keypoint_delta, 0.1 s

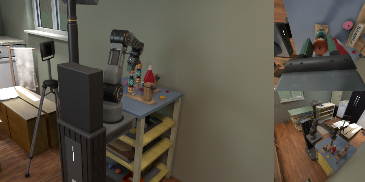R -26 400 1569, -24 97 10, 41 1 91, 44. Base. Camera 1527, 2 35 94, 100 -6 0

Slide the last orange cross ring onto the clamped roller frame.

R500516500503500507496500492 B500500500
